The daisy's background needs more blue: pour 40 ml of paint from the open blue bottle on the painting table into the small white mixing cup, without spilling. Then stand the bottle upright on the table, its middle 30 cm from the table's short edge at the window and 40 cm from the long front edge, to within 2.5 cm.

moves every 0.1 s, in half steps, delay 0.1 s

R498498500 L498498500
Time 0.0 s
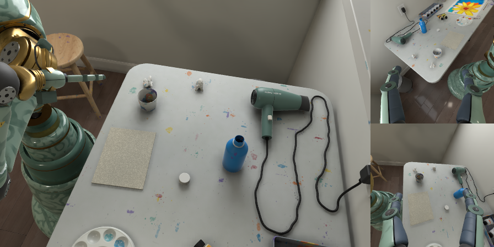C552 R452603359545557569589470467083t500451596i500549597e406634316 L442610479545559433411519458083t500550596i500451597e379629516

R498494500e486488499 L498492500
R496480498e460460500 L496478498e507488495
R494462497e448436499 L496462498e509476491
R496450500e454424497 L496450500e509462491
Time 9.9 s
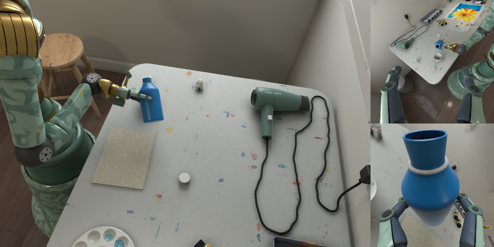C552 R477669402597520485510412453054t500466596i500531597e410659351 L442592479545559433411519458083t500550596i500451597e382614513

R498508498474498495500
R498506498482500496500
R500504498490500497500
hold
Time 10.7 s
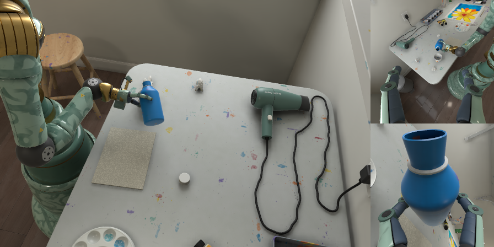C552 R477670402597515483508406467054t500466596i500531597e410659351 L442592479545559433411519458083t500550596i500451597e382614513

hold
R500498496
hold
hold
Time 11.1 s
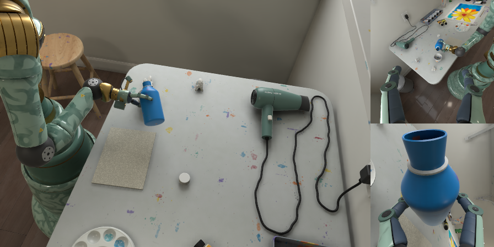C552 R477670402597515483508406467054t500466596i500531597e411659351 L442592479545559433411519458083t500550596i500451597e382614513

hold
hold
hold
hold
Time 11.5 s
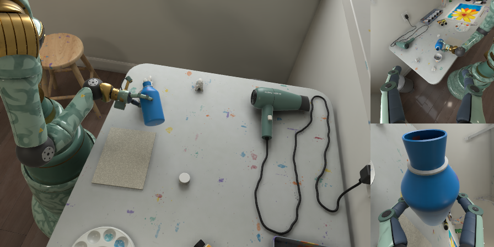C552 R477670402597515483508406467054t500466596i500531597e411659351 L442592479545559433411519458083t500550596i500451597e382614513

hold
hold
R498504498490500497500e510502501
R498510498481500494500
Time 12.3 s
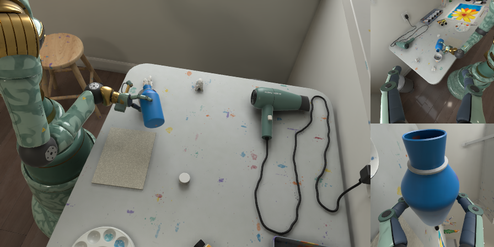C552 R477673401598507481504401485054t500466596i500531597e412659352 L442592479545559433411519458083t500550596i500451597e382615513

R500502500488500497500
R498500500492500497500
hold
R498498498498500500500
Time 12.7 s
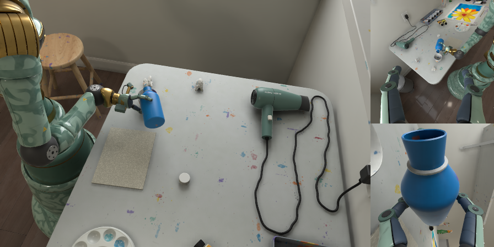C552 R477673402598504480502400491054t500466596i500531597e412659352 L442592479545559433411519458083t500550596i500451597e382615513

hold
hold
hold
hold
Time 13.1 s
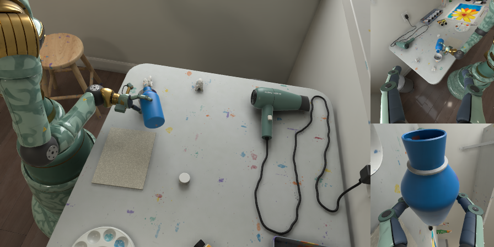C552 R477673401598504480502400492054t500466596i500531597e412659352 L442592479545559433411519458083t500550596i500451597e382615513

hold
R498498500496500498500
R498498500492500497500
R500500500490500497500
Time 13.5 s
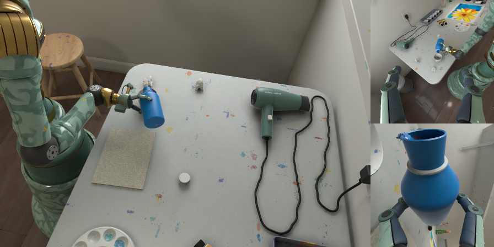C552 R477673402598502480501400495054t500466596i500531597e413659352 L442592479545559433411519458083t500550596i500451597e382615513

R500498500490500497500
R498498500490500499500
R498498498492500499500
hold
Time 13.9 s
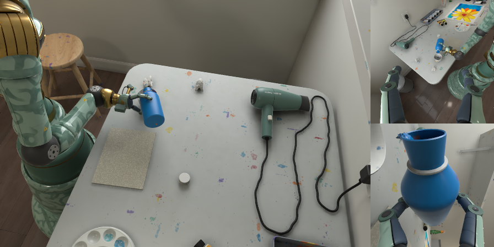C552 R477673402598500480500400501054t500466596i500531597e413660353 L442592479545559433411519458083t500550596i500451597e382615513

hold
hold
hold
hold
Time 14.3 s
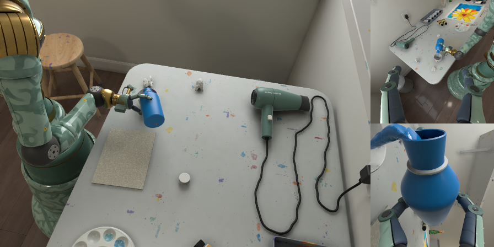C552 R477673402598499480500400502054t500466596i500531597e413660352 L442592479545559433411519458083t500550596i500451597e382615513

hold
R498496500496500498500
R498496500494500497500
R498496500492500499500
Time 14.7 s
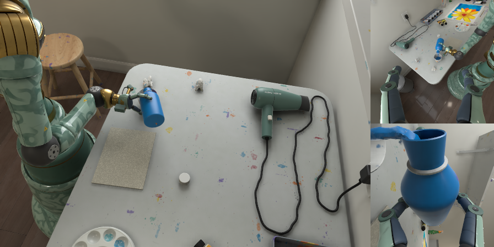C552 R477673402598498480499400504054t500466596i500531597e413660353 L442592479545559433411519458083t500550596i500451597e382615513

R500496500494500499500
hold
hold
R498498498
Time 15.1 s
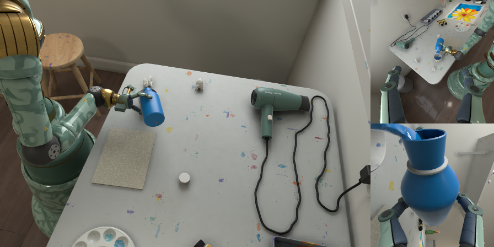C552 R477673402598497480499400507054t500466596i500531597e413660353 L442592479545559433411519458083t500550596i500451597e382615513

hold
hold
hold
hold
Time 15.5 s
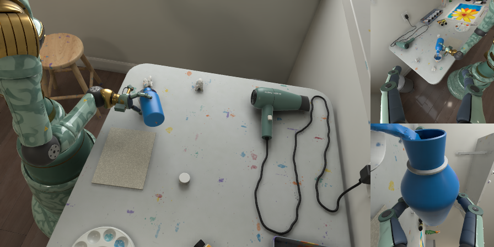C552 R477673402598497480499400507054t500466596i500531597e413660353 L442592479545559433411519458083t500550596i500451597e382615513

hold
hold
hold
hold
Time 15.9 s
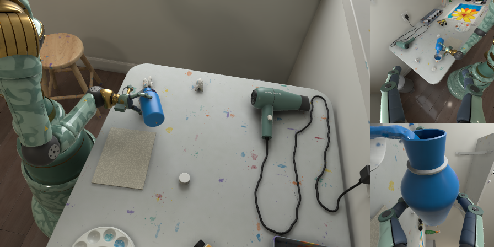C552 R477673402598497480499400507054t500466596i500531597e413660353 L442592479545559433411519458083t500550596i500451597e382615513

hold
hold
hold
R498498498502500500500
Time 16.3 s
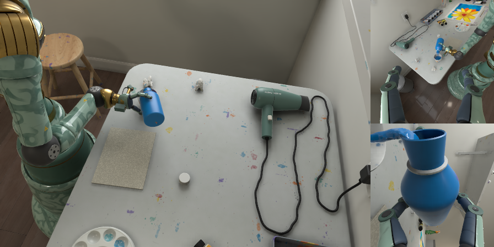C552 R477673402598497480499400507054t500466596i500531597e413660353 L442592479545559433411519458083t500550596i500451597e382615513

R498500498514500503500
R500500496529500507500
R500496496537500508500
R498490496537500508500
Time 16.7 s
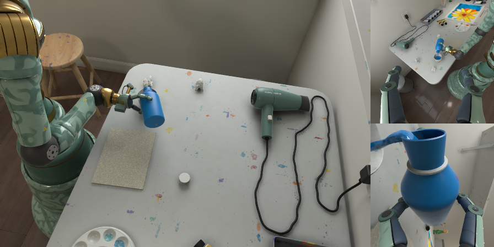C552 R477673402598505481503401489054t500466596i500531597e412659352 L442592479545559433411519458083t500550596i500451597e382615513

R498486498535500508500
R498484500533500507500e501496494
R498486502525500507500
R498488502518500504500
